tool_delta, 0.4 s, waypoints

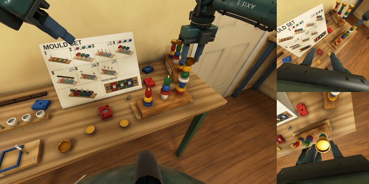R 200 260 450, 0 100 -1, 97 0 24, 45. L -192 124 328, 32 81 48, 84 -1 -55, 51. Base. Camera 504, 0 70 72, 100 0 0

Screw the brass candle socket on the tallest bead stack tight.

R501500500499500603494 L500500501 B500500500
